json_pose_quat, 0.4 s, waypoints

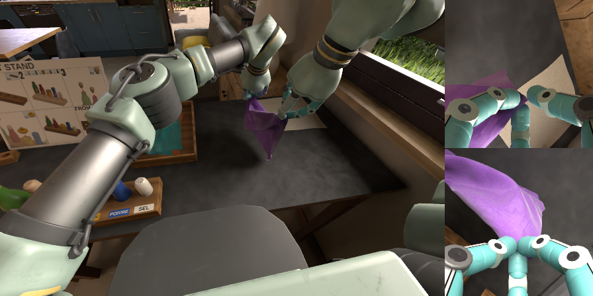R 406 -233 234, 29 8 -95, -96 -1 -29, 2, tips 0 -11 146, 8 2 146, -8 3 146. L 622 -215 165, 50 -15 -85, 87 8 49, 7, tips 0 17 147, 8 -3 146, -8 -3 146. Base. Head -10 48. Camera 103 -17 480, 65 -11 -75, -17 -98 0
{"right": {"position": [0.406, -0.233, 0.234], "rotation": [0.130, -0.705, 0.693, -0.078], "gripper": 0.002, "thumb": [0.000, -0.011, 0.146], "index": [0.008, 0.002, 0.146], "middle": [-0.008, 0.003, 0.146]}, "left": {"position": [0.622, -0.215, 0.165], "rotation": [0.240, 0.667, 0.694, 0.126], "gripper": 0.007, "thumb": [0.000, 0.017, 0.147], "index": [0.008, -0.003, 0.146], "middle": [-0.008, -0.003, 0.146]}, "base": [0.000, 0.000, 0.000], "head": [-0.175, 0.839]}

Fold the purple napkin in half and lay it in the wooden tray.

{"right": {"position": [0.406, -0.236, 0.240], "rotation": [0.130, -0.705, 0.693, -0.077], "gripper": 0.000, "index": [0.003, 0.001, 0.144], "middle": [-0.003, 0.002, 0.144]}, "left": {"position": [0.622, -0.217, 0.167], "gripper": 0.000, "thumb": [0.000, 0.017, 0.146], "index": [0.004, -0.002, 0.145], "middle": [-0.004, -0.002, 0.144]}, "head": [-0.176, 0.839]}
